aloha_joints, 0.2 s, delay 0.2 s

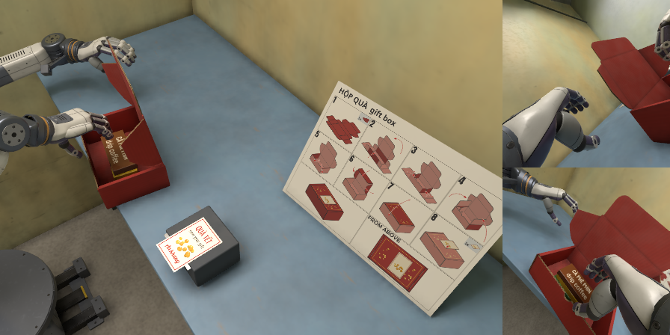R joints 29 17 -43 105 25 -63 11, 548 23 919, 18 16 -97, 75 61 25, 60, tips 15 10 124, 21 84 125, 4 84 125, -12 82 122, -28 84 109. L joints 10 13 17 82 100 -48 -86, 635 287 926, 73 -42 -53, -46 27 -85, 60, tips 15 -9 125, 21 -84 125, 4 -84 125, -12 -85 122, -27 -87 109. Torso joints 748. Camera 781 -718 1604, 14 64 -76, 98 -22 -1
[0.181, 0.229, 0.291, 1.438, 1.751, -0.835, -1.504, 0.63, 0.015, -0.009, 0.125, 0.021, -0.084, 0.125, 0.004, -0.084, 0.125, -0.012, -0.085, 0.122, -0.027, -0.087, 0.109, 0.511, 0.288, -0.749, 1.840, 0.438, -1.107, 0.200, 0.62, 0.015, 0.010, 0.124, 0.021, 0.084, 0.125, 0.004, 0.084, 0.125, -0.012, 0.082, 0.122, -0.028, 0.084, 0.109, 0.748]

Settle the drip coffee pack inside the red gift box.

[0.181, 0.228, 0.291, 1.437, 1.751, -0.835, -1.505, 0.63, 0.015, -0.009, 0.125, 0.021, -0.084, 0.125, 0.004, -0.085, 0.125, -0.012, -0.085, 0.122, -0.027, -0.086, 0.109, 0.435, 0.227, -0.797, 1.790, 0.178, -1.140, 0.404, 0.63, 0.015, 0.009, 0.124, 0.021, 0.084, 0.125, 0.004, 0.085, 0.125, -0.012, 0.085, 0.122, -0.028, 0.087, 0.109, 0.748]
